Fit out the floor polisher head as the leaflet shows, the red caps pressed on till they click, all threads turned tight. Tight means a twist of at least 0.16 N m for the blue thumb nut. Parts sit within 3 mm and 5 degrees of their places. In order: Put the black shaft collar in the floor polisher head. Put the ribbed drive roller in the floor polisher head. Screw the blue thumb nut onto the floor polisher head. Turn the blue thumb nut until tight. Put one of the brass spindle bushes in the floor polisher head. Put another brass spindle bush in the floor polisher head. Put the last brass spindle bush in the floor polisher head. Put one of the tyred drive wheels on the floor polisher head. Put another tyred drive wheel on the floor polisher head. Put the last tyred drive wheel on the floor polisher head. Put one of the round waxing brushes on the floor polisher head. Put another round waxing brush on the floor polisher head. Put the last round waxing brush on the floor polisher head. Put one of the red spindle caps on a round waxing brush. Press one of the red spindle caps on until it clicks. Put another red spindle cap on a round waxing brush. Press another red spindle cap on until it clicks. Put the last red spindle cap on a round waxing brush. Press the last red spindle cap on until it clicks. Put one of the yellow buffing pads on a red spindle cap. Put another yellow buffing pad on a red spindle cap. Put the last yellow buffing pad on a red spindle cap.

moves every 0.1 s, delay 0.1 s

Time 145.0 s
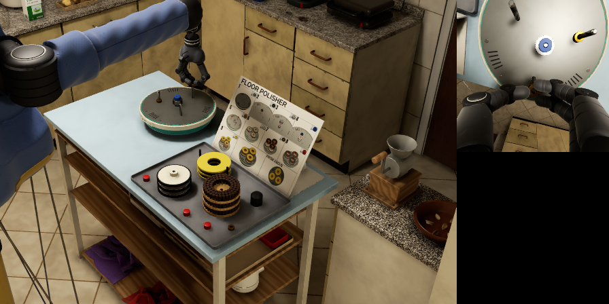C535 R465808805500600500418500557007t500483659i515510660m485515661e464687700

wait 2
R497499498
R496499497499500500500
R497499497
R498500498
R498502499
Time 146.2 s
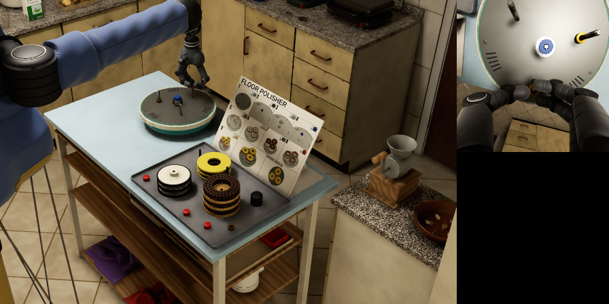C535 R464811804500600500418500557007t500483659i515510660m485515660e463689701

R499512499
R499512499
R498512499
R498512498t500504498i500500501m500493496
R499511498
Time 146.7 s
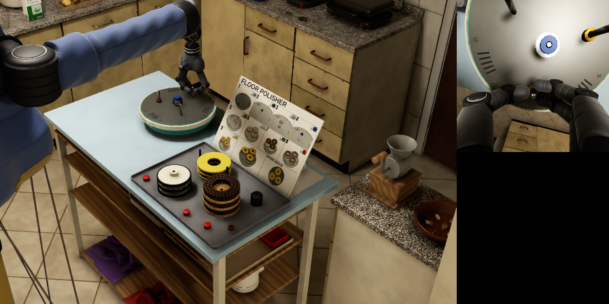C535 R464818804500600499418500557007t500483659i515510660m485515660e461693702

R499510498t500504497
R499508499t500505497i500499500
R498504499
R498501499t500504498i500501500
R499500498
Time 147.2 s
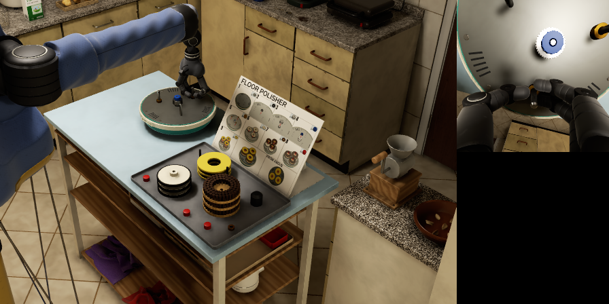C535 R464823804500600499418500557007t500483659i515510661m485515661e460697702

hold
Ri500499500
R498499499t500504497
hold
Rt500503498m500494497
